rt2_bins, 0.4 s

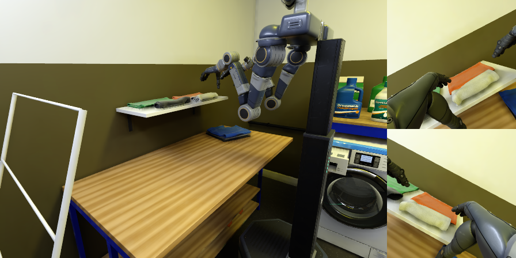R 491 -105 1276, 38 25 -89, 92 3 40, 96, tips 15 -12 123, 21 106 124, 4 106 125, -13 107 122, -28 104 102. L 488 93 1275, 38 -25 -89, -92 3 -40, 96, tips 15 12 123, 21 -106 124, 4 -106 125, -12 -106 122, -28 -103 103. Base. Camera -291 1158 1354, 64 -72 -28, -75 -66 -3

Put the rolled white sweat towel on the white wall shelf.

0 108 122 132 129 132 132 0 128 128 128 128 128 128 128 128 128 128 128 128 128 128 128 110 134 132 127 132 124 0 128 128 128 128 128 128 128 128 128 128 128 128 128 128 128 128 128 128
